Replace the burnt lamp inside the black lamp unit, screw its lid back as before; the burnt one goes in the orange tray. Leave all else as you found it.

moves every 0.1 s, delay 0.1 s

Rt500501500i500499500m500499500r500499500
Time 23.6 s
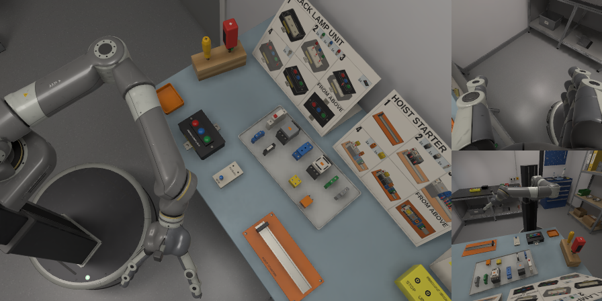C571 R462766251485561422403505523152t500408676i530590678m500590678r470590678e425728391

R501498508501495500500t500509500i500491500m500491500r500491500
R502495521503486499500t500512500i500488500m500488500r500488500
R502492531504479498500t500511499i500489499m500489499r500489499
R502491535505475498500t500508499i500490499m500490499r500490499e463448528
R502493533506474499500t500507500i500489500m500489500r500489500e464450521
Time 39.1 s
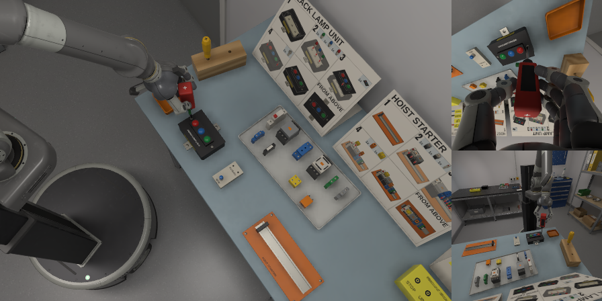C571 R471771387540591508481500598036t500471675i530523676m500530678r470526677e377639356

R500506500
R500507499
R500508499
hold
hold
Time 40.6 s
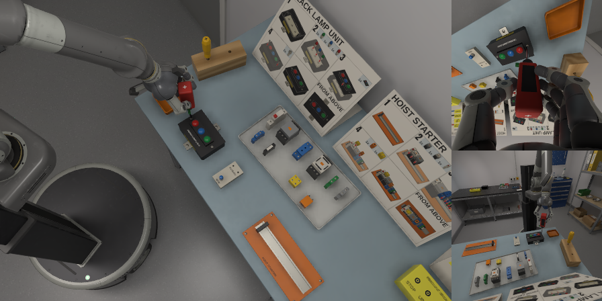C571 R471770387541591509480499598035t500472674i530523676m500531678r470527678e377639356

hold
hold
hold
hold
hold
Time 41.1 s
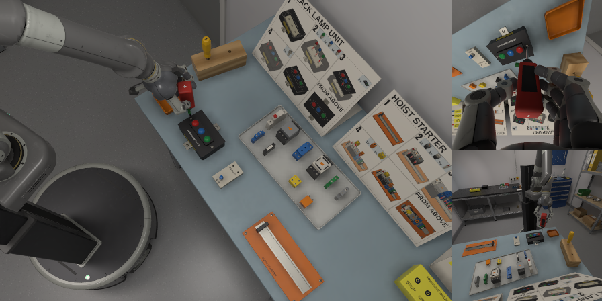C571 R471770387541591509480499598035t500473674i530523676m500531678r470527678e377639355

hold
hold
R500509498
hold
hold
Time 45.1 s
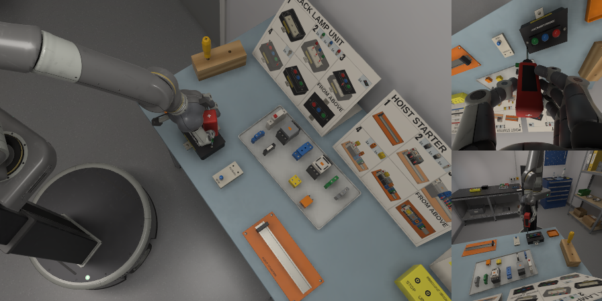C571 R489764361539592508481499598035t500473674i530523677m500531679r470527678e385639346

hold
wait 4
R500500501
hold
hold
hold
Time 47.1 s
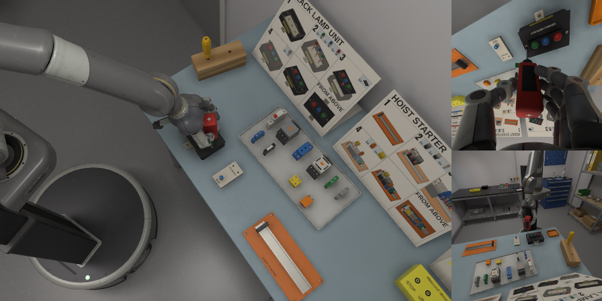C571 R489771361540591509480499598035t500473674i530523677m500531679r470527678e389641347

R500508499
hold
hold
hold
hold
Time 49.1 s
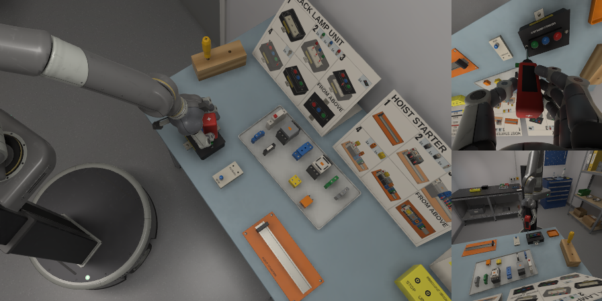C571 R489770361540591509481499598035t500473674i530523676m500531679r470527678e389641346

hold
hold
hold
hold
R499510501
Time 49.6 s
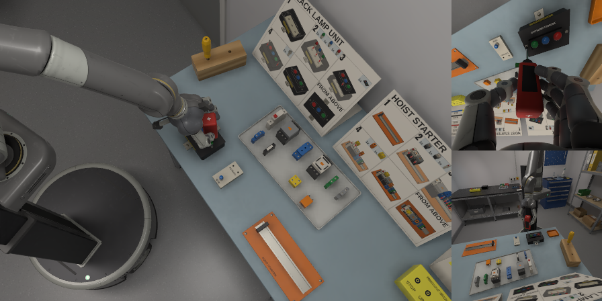C571 R489770361540591509481499598035t500473674i530524676m500532679r470527678e389641346

hold
R499509500
hold
hold
hold
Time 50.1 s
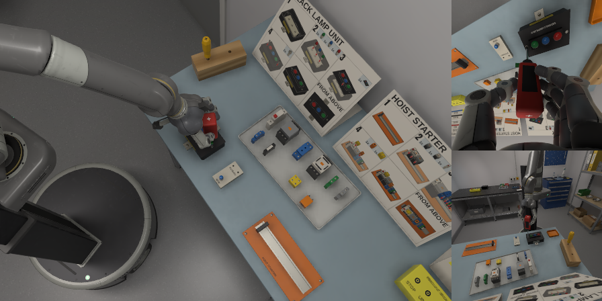C571 R489770361540591509481499598035t500473674i530524676m500532679r470527678e389641346

hold
hold
hold
hold
hold
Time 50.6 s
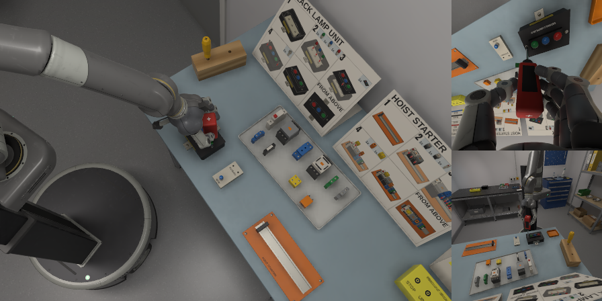C571 R489770361540591509481499598035t500473674i530524676m500532679r470527678e389641346

R500508500
R500503500
R499496500
R499488500
R500481502
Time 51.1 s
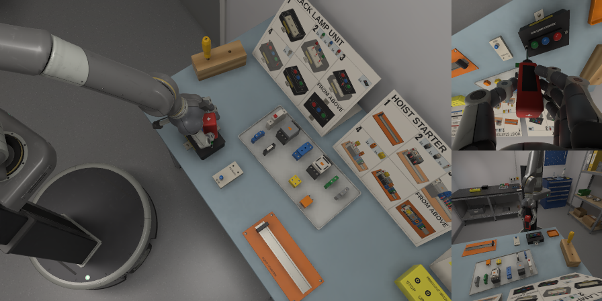C571 R489770361539592509481499598035t500473674i530523677m500532679r470527678e388641346

R501480509
R503484519500499500500
R506484530500498500500
R507483540500497500500
R508482546500497500500
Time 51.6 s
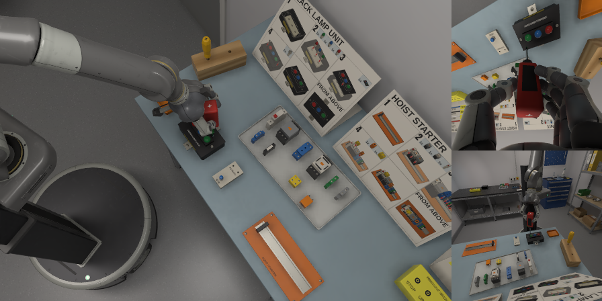C571 R490760369539592509479499598035t500473674i530523677m500532679r470527678e384640348

R508484549500497500500
R508485550501497500500
R508486550501497500500
R508489550501497500500
R509492551501497500500
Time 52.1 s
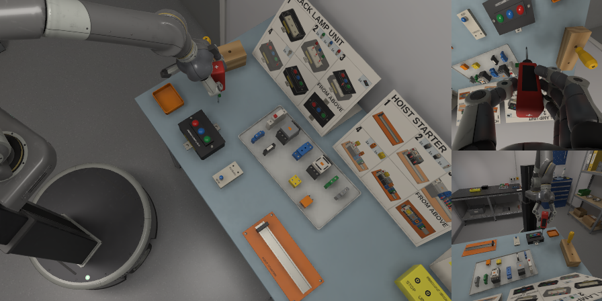C571 R495752396538592512474499596035t500473674i530523677m500532679r470527678e386643358

R509495552501497500500
R509497551501496499500e511516526
R509499552501496499500
R508502551501497500500
R508505549501497500500
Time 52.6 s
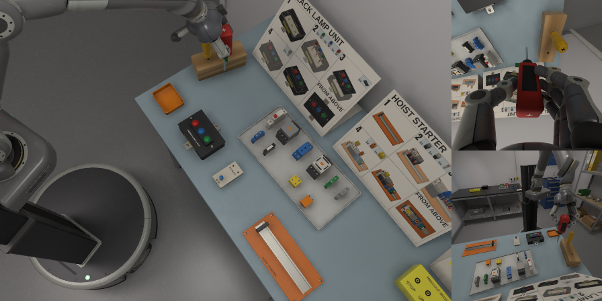C571 R500750425537592515467498595035t500473674i530523677m500532679r470527678e393652371

R508506546501497499500
R506506539501497499500
R504507529
R503507515
R501508505
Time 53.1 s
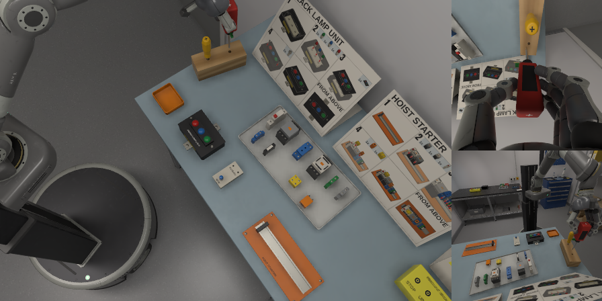C571 R504754448536592517463497593035t500473674i530523677m500532679r470527678e400664383

R500507500501499500500
R499507499
R500507499
R500507500
hold
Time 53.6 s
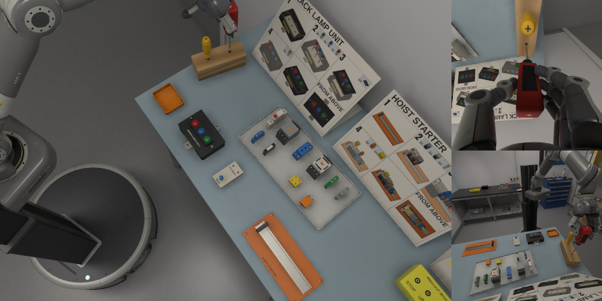C571 R504758450535592518462497593035t500473674i530523677m500532679r470527678e401666384

hold
R500498499
hold
hold
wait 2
R500503499
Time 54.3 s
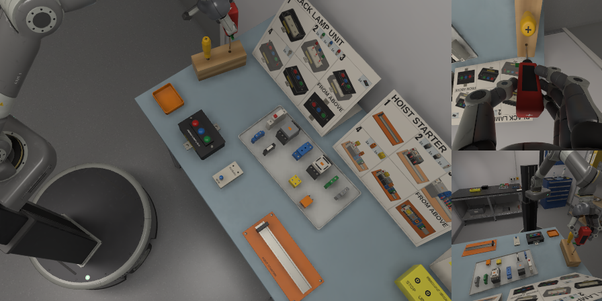C571 R504760450536592518462496593035t500473674i530523677m500532679r470527678e402666384

R500507499
R500509499
R500509500
R500511500
R500514499
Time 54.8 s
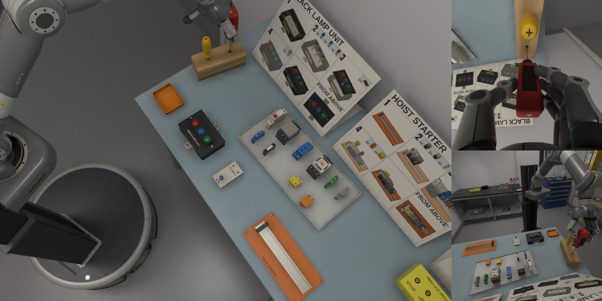C571 R505764450536592518462496593035t500473674i530523677m500532679r470527678e403668385

R499519499
R500522500
R500521500
R500517499
R499512499500500500500
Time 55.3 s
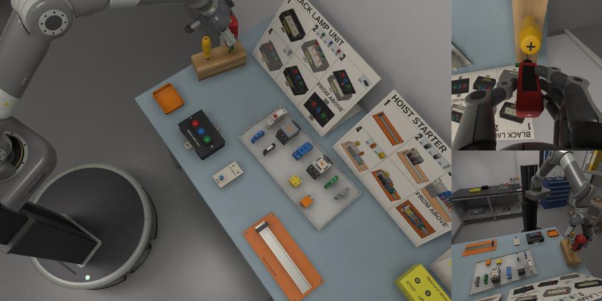C571 R505776449535592518463496593035t500473674i530523677m500532679r470527678e405671387

R499508499
R500505500
R500501500
hold
hold
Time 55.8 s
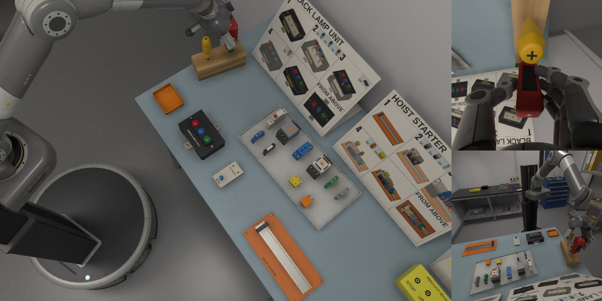C571 R505779449535592518463496593035t500473674i530523677m500532679r470527678e406673387

Rt500520493i500492498m500486496r500489497
Rt500507498i500497499m500495499r500496499
Rt500499500i500501500m500501500r500501500
R500500500t500498500i500502500m500502500r500502500
Rt500497500i500504500m500503500r500503500
Rt500496500i500505500m500504500r500504500
Rt500486501i500515501m500510499r500513500
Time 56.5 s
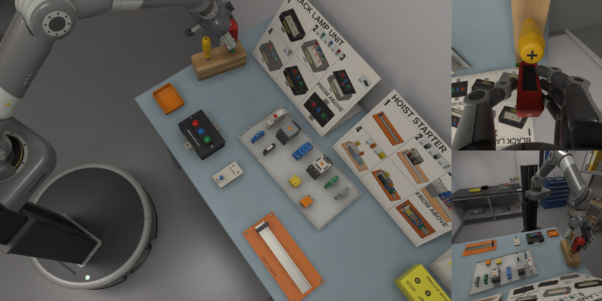C571 R505779449535592518463496593042t500470674i530526677m500535679r470530678e406673387

Rt500488501i500514501m500507499
Rt500490501i500512501m500504499r500508500
hold
hold
hold
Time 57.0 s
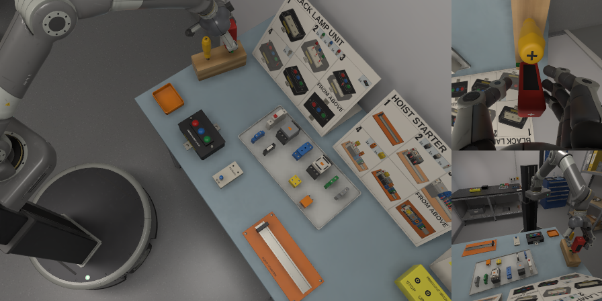C571 R505779449535592518463496593061t500457676i530541678m500542678r470541678e406673387

hold
Rt500499500
R498498499t500504500i500496500m500496500r500496500
R491491499t500505500i500495500m500495500r500495500
R484483499500501500500m500495500r500495500
R479478498500503501500i500499500m500498500r500498500
R477477496499504502500t500511498i500494499m500494499r500494499
R477477492499507502500t500503500i500498500m500498500r500498500
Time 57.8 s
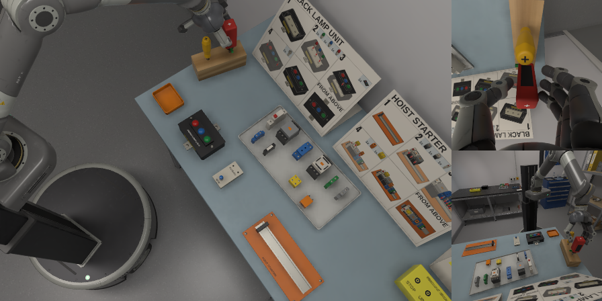C571 R499773449535592517464496593053t500461676i530537678m500537678r470537678e401667386

R477477485498511503500t500509498i500494499m500495499r500494499
R478481476498515505500t500496501i500501500m500501500r500501500e477484499
R480487468498518506500
R483495460498520507500i500503501
R487502454498522507500
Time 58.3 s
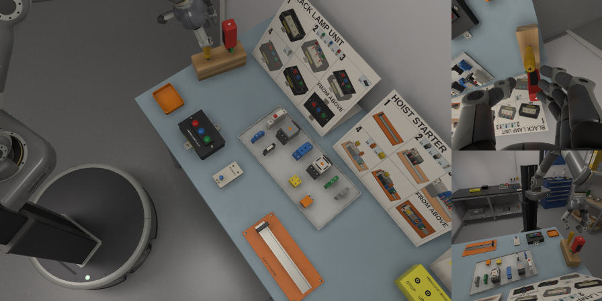C571 R486762438532594508487496599045t500465675i530534677m500534677r470534678e388656384

R491510452499522507500
R493517452500522507500
R496521453500522507500
R498524455500521507500
R500527456501521507500
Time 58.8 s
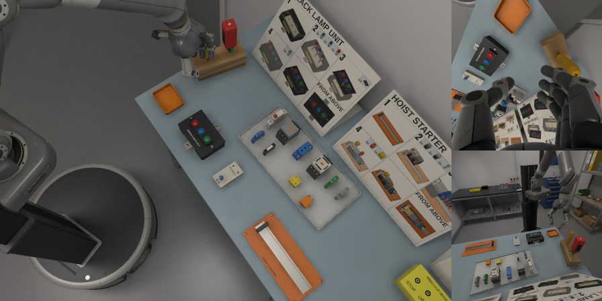C571 R481768412521598497529497596049t500463676i530536678m500535678r470535678e387653380

R501528457502522507500
R501528458503521506500
R501529458503520506500
R501530460504520505500
R502529464504519504500
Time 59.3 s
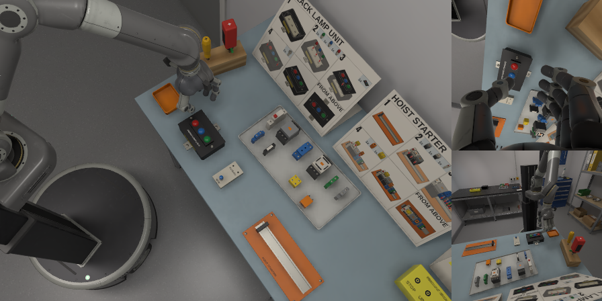C571 R481784388507600495564499576049t500463676i530536678m500535678r470535678e397657377

R502524471503514503500
R501519480502510502500e513509497
R500514489501506501500e508508501
R500510496
R500508499500500500500
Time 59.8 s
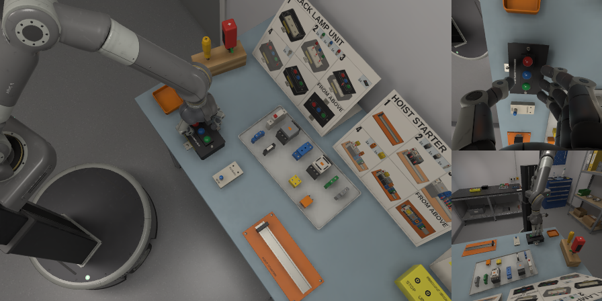C571 R481797374500600500581500558049t500463676i530536678m500535678r470535678e406663374

R500508500
R500508500
R500507500
R500504500
hold
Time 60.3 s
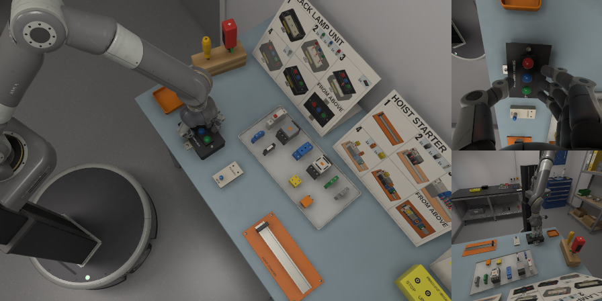C571 R481801374500600500582500558049t500463676i530536678m500535678r470535678e408665374

hold
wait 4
R500505500
R501510501
R501510501
R500508501t500504500i500496500m500497500r500496500
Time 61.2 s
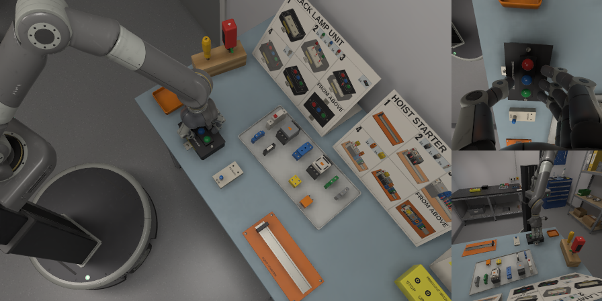C571 R482804374500600500581500558049t500463676i530536678m500535678r470535678e410666375

R499508500t500512500i500488500m500489500r500489500
R500508500i500488500r500489500
Rt500501500i500499500m500501500r500500501
R500501500t500504499i500498499m500499500r500499500
Rt500507498i500497499m500498500r500497499
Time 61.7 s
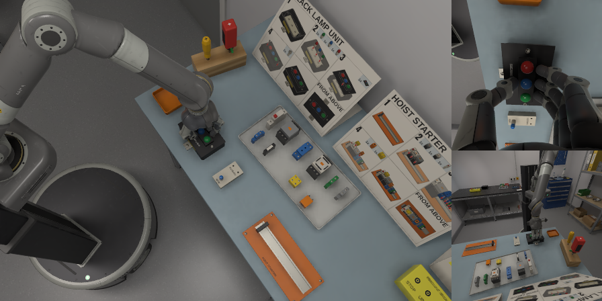C571 R482808374500600500581500558035t500470676i530527678m500528678r470527678e411669375

Rt500511497i500494498m500494499r500494498
Ri500495499
Ri500495499m500496499r500495499
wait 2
R500495500i500495499r500495499
R500491500
R500488500
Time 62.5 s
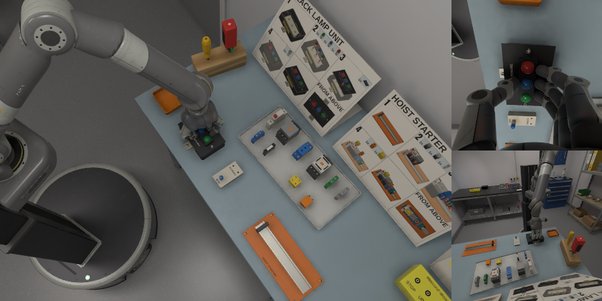C571 R482807374500600500581500558030t500473675i530526678m500526678r470526678e411668375

R501486501
R505484508
R511485515
R519489524
R525493532
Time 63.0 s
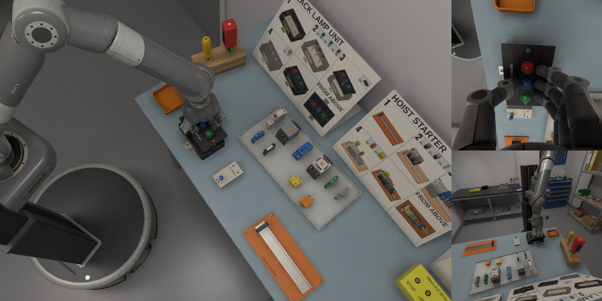C571 R484799378501600500581500558030t500473675i530526678m500526678r470526678e409666375

R528498537
R528504538
R530511538
R530516536
R524519528
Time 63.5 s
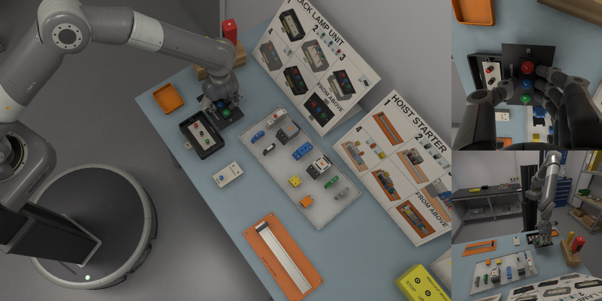C571 R499800397500600499582501558030t500473675i530526678m500526678r470526678e416680383

R517519519
R509518509
R503517502e503512504
R500515499
R499512500
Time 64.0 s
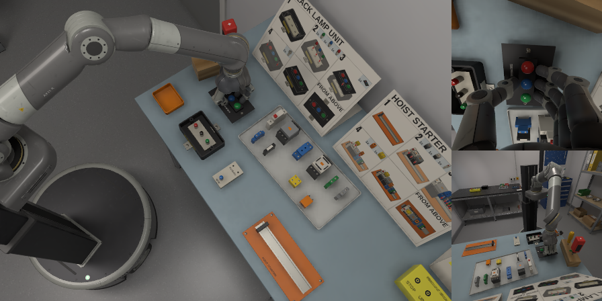C571 R507810407500600499582501558030t500473675i530526678m500526678r470526678e422696386

R500509499
R500506500
hold
R500501500t500506498i500496499m500497499r500497499
Rt500502500i500499500m500499500r500499500
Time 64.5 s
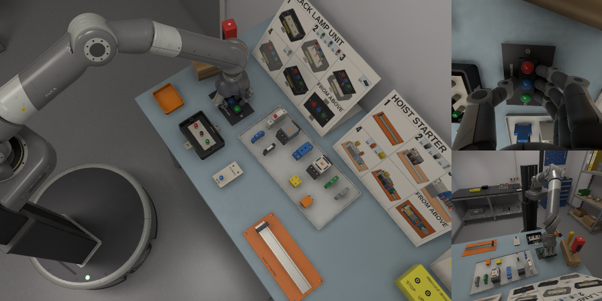C571 R507815407500600500582500558030t500473675i530526678m500526678r470526678e423698386

Rt500499500i500501500m500501500r500501500
Rt500498500i500502500m500502500r500502500
Rt500497500i500504500m500504500r500504500
Rt500496500i500505500m500505500r500505500
Rt500492500i500507500m500507500r500507500
Ri500506500r500506500
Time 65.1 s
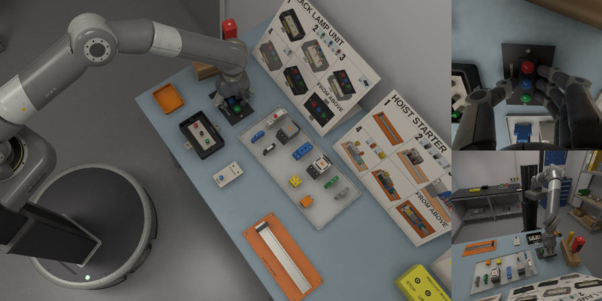C571 R507815407500600500582500558037t500470676i530529678m500530678r470530678e423698386

Rm500504500
Rt500497500
hold
hold
R499492500t500496500i500504500m500504500r500504500
R499484500500501500500t500493500i500506500m500506500r500506500
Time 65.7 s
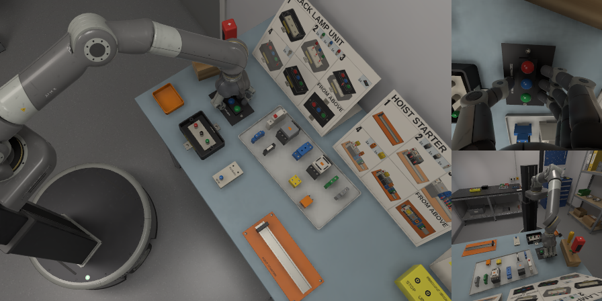C571 R507815407500600500582500558049t500463676i530535678m500535678r470535678e423698386

R499481499501505500500t500494500
R498483497501509501500
R496484493502515502500i500502500
R493487490503520502500
R492489490503519502500
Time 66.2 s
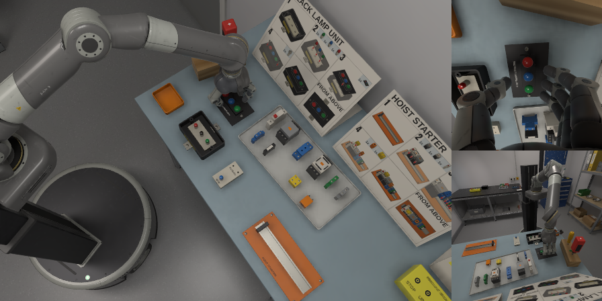C571 R506806405499600502589500546061t500457676i530541678m500541678r470541678e421692385

R493492492503516501500
R496495495502509501500
hold
hold
hold
